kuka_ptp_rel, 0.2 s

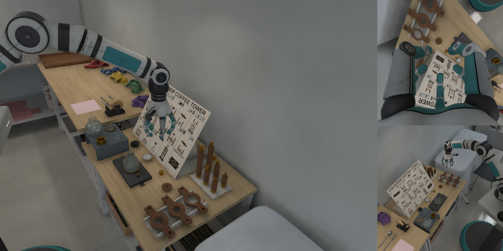R joints 0 47 71 0 62 -89, 721 8 415, 0 0 -100, 1 100 0, 63, tips 0 -39 147, 37 -12 147, 23 32 147, -23 32 147, -38 -13 147. Torso joints 861. Base. Camera 498 -851 1012, 32 78 -54, 94 -35 6

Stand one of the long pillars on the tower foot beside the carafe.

GRIP(62.8)
SET_base({forward 29.5, left -18.4, turn_left 1.76})
